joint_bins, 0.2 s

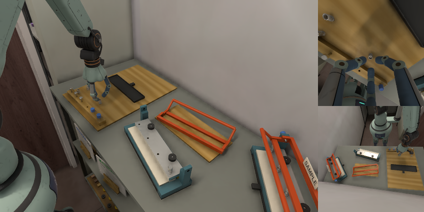R joints -31 32 113 -6 31 112, 381 238 58, 0 0 -100, 24 -97 0, 26, tips 0 -21 146, 18 10 147, -18 11 147. Torso joints 304. Base. Camera 97 -504 614, 50 59 -63, 77 -63 3

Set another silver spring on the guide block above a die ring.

126 130 125 126 130 131 46 128 128 128 128 128 128 128 128 128 128 128 128 128
